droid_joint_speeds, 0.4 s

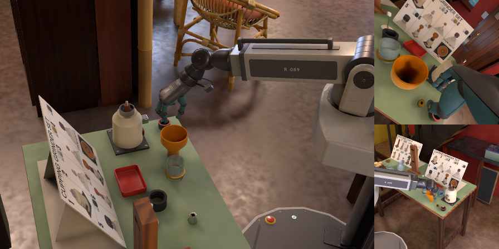R joints 4 75 16 32 -51 -59, 604 48 102, 0 0 -100, 77 63 0, 32, tips 15 23 122, 24 70 123, 6 70 123, -8 32 78, -18 32 70. Torso joints 708. Camera 229 1256 1132, 19 -74 -64, -95 -30 6

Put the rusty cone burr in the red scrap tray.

[-0.21, 0.42, 0.013, -0.51, -0.06, 1.02, 0.67, 0.000, 0.004, 0.000, 0.000, 0.002, 0.000, 0.000, 0.000, 0.002, 0.000, -0.002, 0.001, -0.001, 0.002, 0.001, 0.000]
